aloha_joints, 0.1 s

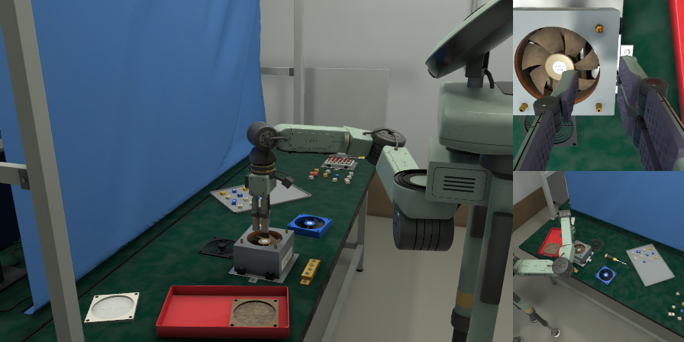R joints 77 101 -76 113 -75 98 -140, 637 -139 164, 0 0 -100, 2 100 0, 35. Torso joints 604. Base. Camera 240 1002 712, 32 -89 -31, -94 -34 -2
[1.341, 1.756, -1.325, 1.976, -1.302, 1.717, -2.445, 0.29, 0.604, 0.000, 0.000, 0.000]

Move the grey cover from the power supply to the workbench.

[1.319, 1.740, -1.356, 1.973, -1.331, 1.699, -2.438, 0.29, 0.604, 0.000, 0.000, 0.000]
